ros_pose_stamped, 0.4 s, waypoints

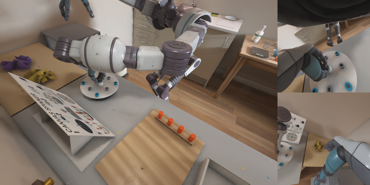R 748 -106 1159, 0 0 -100, 100 0 0, 119, tips 21 -14 152, 30 130 154, 6 130 155. L 763 170 908, 0 -1 -100, 85 53 -1, 23, tips 21 -35 153, 34 -79 155, 8 -79 154. Camera 861 781 1405, -37 -58 -72, -87 48 6
right_pose: {position: {x: 0.7476, y: -0.1060, z: 1.1593}, orientation: {x: -0.707, y: -0.707, z: 0.000, w: 0.000}}
right_gripper: {position: 0.1190}
right_thumb: {thumb_x: 0.0213, thumb_y: -0.0136, thumb_z: 0.1519}
right_index: {index_x: 0.0299, index_y: 0.1296, index_z: 0.1536}
right_middle: {middle_x: 0.0057, middle_y: 0.1303, middle_z: 0.1545}
left_pose: {position: {x: 0.7634, y: 0.1705, z: 0.9079}, orientation: {x: 0.484, y: 0.875, z: -0.005, w: 0.003}}
left_gripper: {position: 0.0232}
left_thumb: {thumb_x: 0.0210, thumb_y: -0.0353, thumb_z: 0.1527}
left_index: {index_x: 0.0339, index_y: -0.0785, index_z: 0.1546}
left_middle: {middle_x: 0.0085, middle_y: -0.0793, middle_z: 0.1543}

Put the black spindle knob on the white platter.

right_pose: {position: {x: 0.7473, y: -0.1047, z: 1.1597}, orientation: {x: -0.708, y: -0.707, z: 0.000, w: 0.000}}
right_middle: {middle_x: 0.0057, middle_y: 0.1302, middle_z: 0.1545}
left_pose: {position: {x: 0.7633, y: 0.1708, z: 0.9067}, orientation: {x: 0.501, y: 0.865, z: 0.000, w: -0.002}}
left_gripper: {position: 0.0274}
left_thumb: {thumb_x: 0.0207, thumb_y: -0.0323, thumb_z: 0.1527}
left_index: {index_x: 0.0341, index_y: -0.0813, index_z: 0.1547}
left_middle: {middle_x: 0.0084, middle_y: -0.0824, middle_z: 0.1544}
